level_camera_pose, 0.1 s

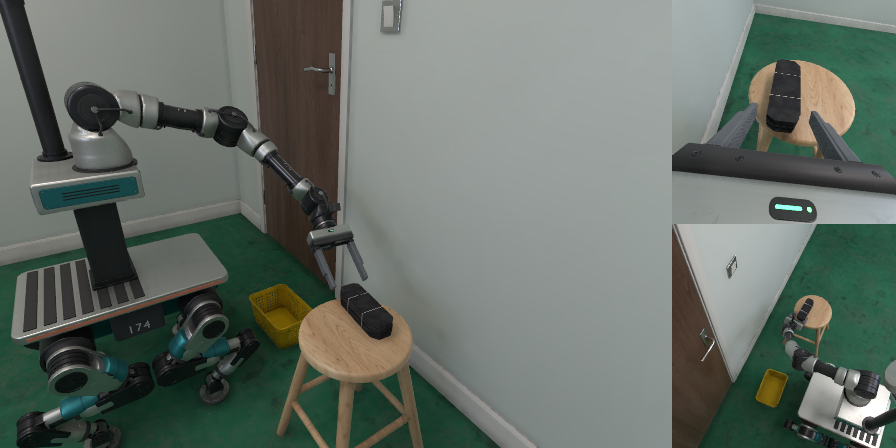R 49 607 908, 39 57 -72, -88 -1 -48, 92. Camera 1120, 1 43 90, 100 -2 0
R512652477539557428412499452092

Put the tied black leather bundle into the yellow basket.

R515659472539557428412500452087
